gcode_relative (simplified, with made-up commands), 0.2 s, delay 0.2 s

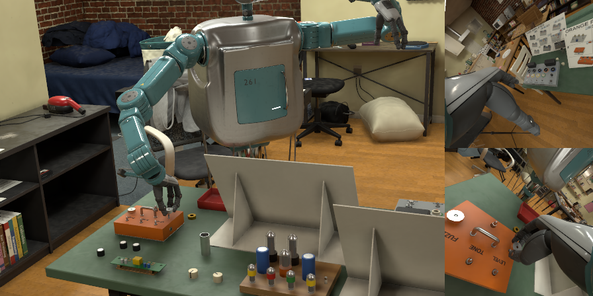R 373 -457 75, 0 1 -100, -54 84 1, 17, tips 15 31 124, 24 62 126, 6 64 125. L 415 314 493, 0 0 -100, -100 0 0, 96, tips 15 12 123, 21 -106 124, 4 -106 125. Base. Camera 1996 -953 807, -88 37 -31, 41 91 -6

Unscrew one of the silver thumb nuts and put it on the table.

T1 G91 G1 X11.5 Y-10.7 Z5.9 A0.0 B0.0 C-20.5 S1.3
